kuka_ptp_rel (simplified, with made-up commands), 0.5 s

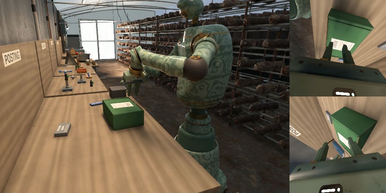R joints 42 23 -56 110 50 -53 -52, 492 57 155, 48 75 -45, -46 -22 -86, 60. L joints 59 69 -54 121 112 -93 9, 430 273 174, 16 -29 -94, 91 42 3, 29. Torso joints 331. Base. Camera 359 1227 457, 1 -95 -30, -100 -1 0

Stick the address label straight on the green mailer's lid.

R: PTP_REL {A1 3.04, A2 4.75, A3 1.08, A4 -2.64, A5 8.53, A6 3.85, A7 -6.82}
L: PTP_REL {A1 -0.63, A2 8.80, A3 2.31, A4 1.68, A5 7.28, A6 1.28, A7 -6.07}
